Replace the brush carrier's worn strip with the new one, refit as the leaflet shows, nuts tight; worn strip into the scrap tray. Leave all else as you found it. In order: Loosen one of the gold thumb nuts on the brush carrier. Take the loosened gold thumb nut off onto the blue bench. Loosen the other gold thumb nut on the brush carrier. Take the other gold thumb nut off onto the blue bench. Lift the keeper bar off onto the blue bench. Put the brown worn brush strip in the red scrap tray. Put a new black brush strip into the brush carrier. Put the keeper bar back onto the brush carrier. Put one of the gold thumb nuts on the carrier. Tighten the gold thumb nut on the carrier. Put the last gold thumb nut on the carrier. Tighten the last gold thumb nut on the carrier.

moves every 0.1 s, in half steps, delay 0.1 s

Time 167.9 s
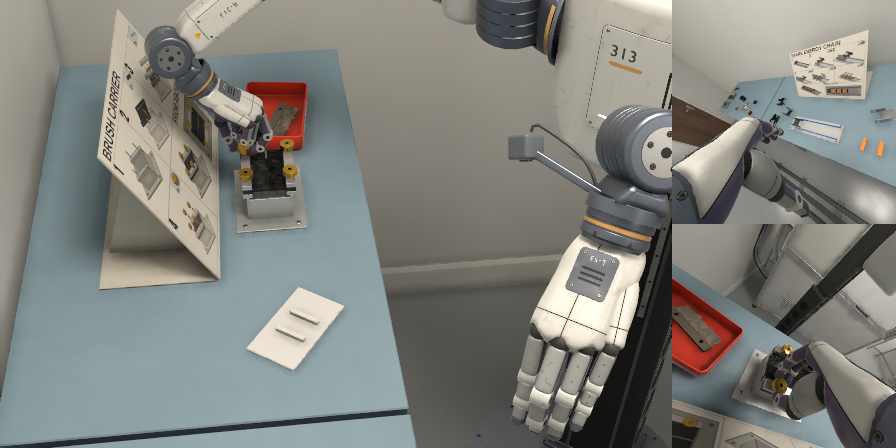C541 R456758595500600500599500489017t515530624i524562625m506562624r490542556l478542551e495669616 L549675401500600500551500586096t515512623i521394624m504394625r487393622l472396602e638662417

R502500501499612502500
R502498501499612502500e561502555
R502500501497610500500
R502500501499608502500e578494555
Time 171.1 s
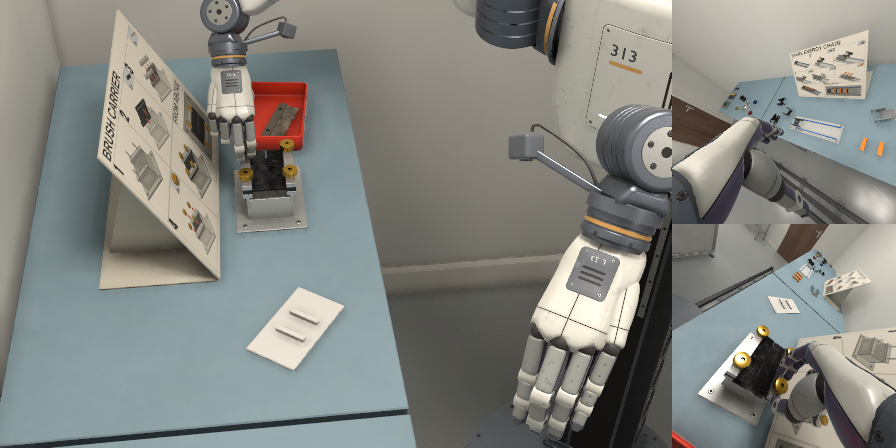C541 R457758595499600500522500403031t515523624i524570625m506570626r490540566l479539559e518668633 L549675401500600500551500586096t515512623i521394624m504394625r487393622l472396602e638662417

R500498497501390498500e419506445
R500500497501388498500
R498500499501388498500
R500500497501388498500e452498457
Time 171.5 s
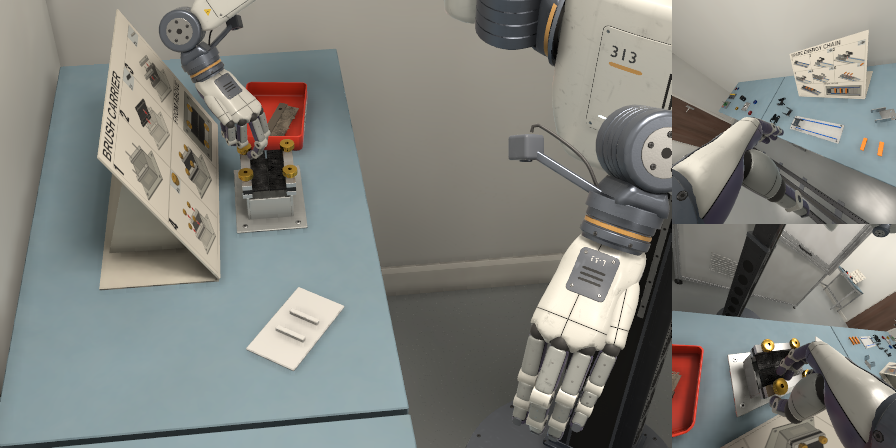C541 R457758595500600500585500448031t515523624i524570625m506570626r490540566l479539559e502670623 L549675401500600500551500586096t515512623i521394624m504394625r487393622l472396602e637662418

R500500497500390500500
R500500497500388500500
R500500500503388500500e488496489
R500500497502388501500
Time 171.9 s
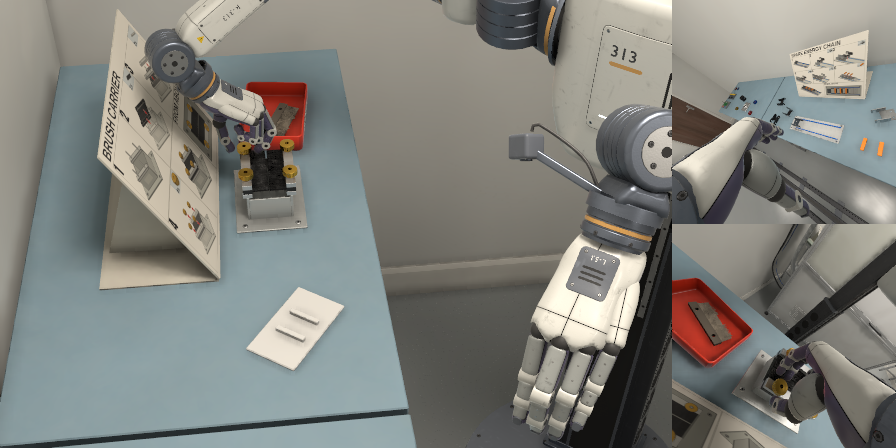C541 R457758595500600499597500525031t515523624i524570625m506570626r490540566l479539559e495669616 L549675401500600500551500586096t515512623i521394624m504394625r487393622l472396602e637662418

R500500497500390500500
R501502498500390500500e512490514
R500500500502392501500
R500500500502390501500t500510500i500495500m500494500
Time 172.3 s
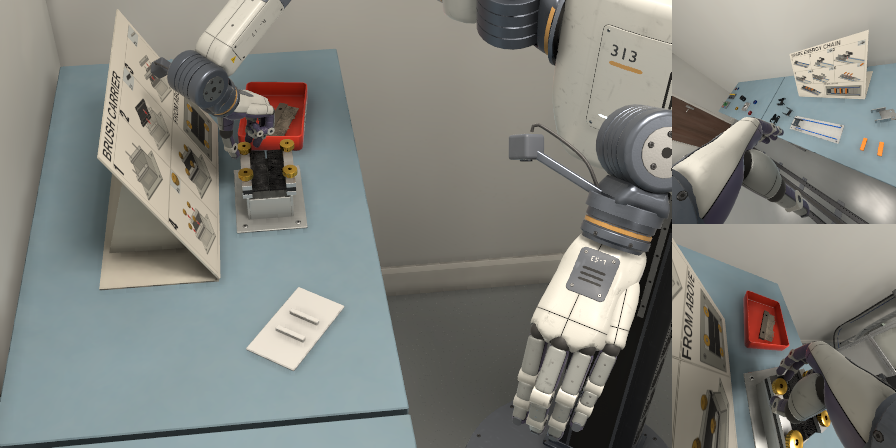C541 R456758595500600500558500582031t515523624i524570625m506570626r490540566l479539559e496667617 L549675401500600500551500586096t515512623i521394624m504394625r487393622l472396602e638662417

R500500500500390500500e533478529
R501500498500406500500t500505500i500495500m500494500
R502500501500434500500t500498500i500495500m500495500
R502500501500462500500t500503499i500499500m500498499
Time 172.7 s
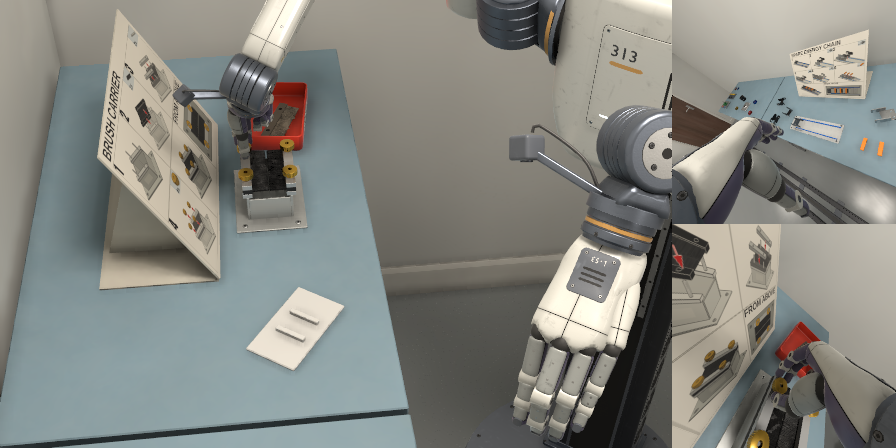C541 R456758595500600500485500599020t516529625i524565625m506564626r490540566l479539559e502663622 L549676401500600500551500586096t515512623i521394624m504394625r487393622l472396602e638662417

Rt500510497i499497499m500497498r500500498l500500499
R498500499t501518495i499495498m500496497r500500497l500500497
Rt501518495i499493498m500494498l501500497e502508501
Rm500494498r500500497
